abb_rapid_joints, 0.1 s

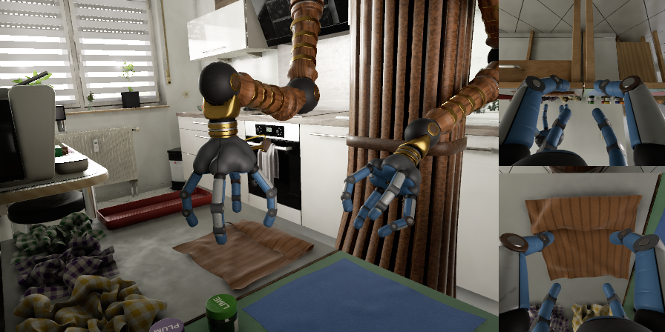R joints -40 23 18 80 -7 -102 -23, 641 49 834, -1 0 -100, 71 70 -1, 143, tips 0 -81 179, 81 0 179, 0 81 179, -81 0 179. L joints -3 -50 -6 119 -32 -16 -14, 367 198 802, 81 0 -58, -41 71 -58, 70, tips 0 44 179, 45 0 179, 0 -45 179, -45 0 179. Torso joints 493. Base. Camera 1007 630 1100, -58 -79 -22, -80 60 -5
T_ROB_R: MoveAbsJ [-40.1,23.3,18.3,79.8,-7.2,-101.9,-23.1], vmax, fine, tool0;
T_ROB_R: g_MoveTo 142.7;
T_ROB_R: Set_thumb [0.0,-81.4,179.2];
T_ROB_R: Set_index [80.9,0.1,179.4];
T_ROB_R: Set_middle [-0.1,80.9,179.3];
T_ROB_R: Set_ring [-80.9,-0.1,179.2];
T_ROB_L: MoveAbsJ [-3.3,-50.3,-6.1,119.2,-32.3,-16.4,-13.7], vmax, fine, tool0;
T_ROB_L: g_MoveTo 69.8;
T_ROB_L: Set_thumb [0.0,44.4,179.0];
T_ROB_L: Set_index [45.0,0.1,178.5];
T_ROB_L: Set_middle [0.1,-45.0,178.5];
T_ROB_L: Set_ring [-44.5,0.1,178.6];
Set_torso [493.1];
Set_base [0.0,0.0,0.0];

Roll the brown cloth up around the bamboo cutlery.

T_ROB_R: MoveAbsJ [-40.1,23.3,18.3,79.8,-7.1,-101.7,-23.0], vmax, fine, tool0;
T_ROB_R: g_MoveTo 171.2;
T_ROB_R: Set_thumb [0.0,-96.6,179.2];
T_ROB_R: Set_index [96.6,0.1,179.4];
T_ROB_R: Set_middle [-0.1,96.6,179.3];
T_ROB_R: Set_ring [-96.6,-0.1,179.2];
T_ROB_L: MoveAbsJ [-2.7,-50.4,-6.2,118.7,-32.7,-15.3,-13.6], vmax, fine, tool0;
T_ROB_L: g_MoveTo 69.4;
T_ROB_L: Set_thumb [0.0,44.5,179.0];
T_ROB_L: Set_index [45.1,0.2,178.5];
T_ROB_L: Set_ring [-44.6,0.1,178.5];
Set_base [-0.1,0.0,0.0];
